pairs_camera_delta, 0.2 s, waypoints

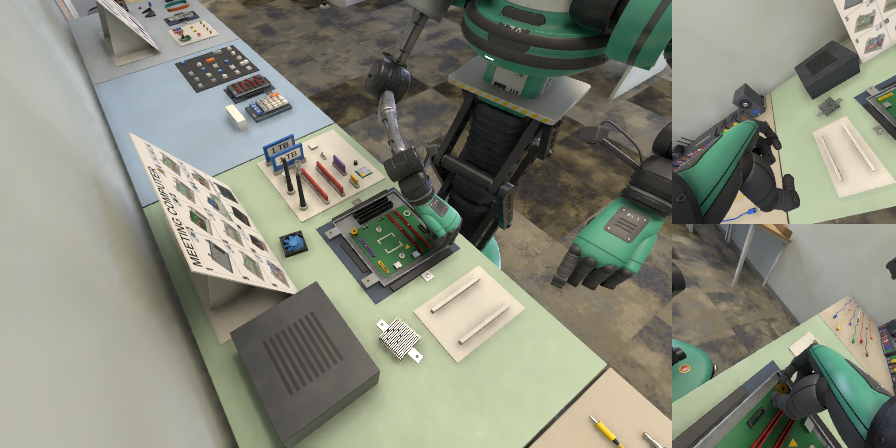R 243 33 818, 6 62 79, 82 42 -39, 6, tips 18 32 125, 16 61 125, 7 45 70, -10 42 62, -21 41 55. L 361 74 540, 4 61 79, 74 -55 39, 24, tips 17 -20 107, 16 -74 108, 6 -44 74, -10 -40 66, -21 -39 59. Base. Camera 703, -5 -61 -79

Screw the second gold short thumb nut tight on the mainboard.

R: position x=-1 y=+1 z=-1 rotation rx=+0.0 ry=+0.0 rz=+0.1 grip=+5 thumb thumb_x=-5 thumb_y=-3 thumb_z=-1 index index_x=+3 index_y=+4 index_z=-1 middle middle_x=+0 middle_y=+0 middle_z=-1 ring ring_x=+0 ring_y=+0 ring_z=+0 little little_x=+0 little_y=+0 little_z=-1 | L: position x=+0 y=+0 z=+0 grip=+1 thumb thumb_x=+0 thumb_y=+0 thumb_z=+0 index index_x=+0 index_y=+0 index_z=+0 middle middle_x=+0 middle_y=+0 middle_z=+0 ring ring_x=+0 ring_y=+0 ring_z=+0 little little_x=+0 little_y=+0 little_z=+0 | base forward=+0 left=+0 turn_left=+0.0
